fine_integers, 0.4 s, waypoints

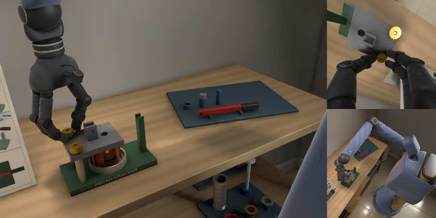R 580 390 123, 0 0 -100, -40 92 0, 24, tips 0 -24 176, 15 23 178, -15 21 177. Camera -75 464 481, 79 -40 -46, -47 -88 -4
58043,39048,12288,6453,-30730,51,2356,0,-2447,17584,1517,2254,17781,-1517,2063,17717

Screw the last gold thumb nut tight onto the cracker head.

58127,39049,12307,17513,-26070,103,2284,0,-2354,17537,1517,2250,17774,-1517,2057,17709
